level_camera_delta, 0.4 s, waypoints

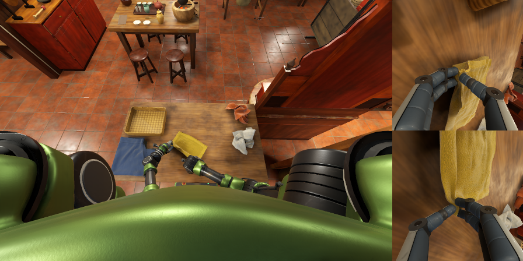R 8 973 192, 29 82 50, 41 -58 71, 0, tips 0 -11 142, 12 3 145, -12 2 145. L -193 974 308, 29 82 49, 41 -57 71, 0, tips 0 11 144, 12 -7 145, -12 -7 145. Base. Head 0 66. Camera 1811, 0 91 41, 100 0 0

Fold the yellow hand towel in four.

R495498492499500501563t500472503i500535501m500537500 L495498492499500500563t500530501i500468501m500467501 B500500500 E501500
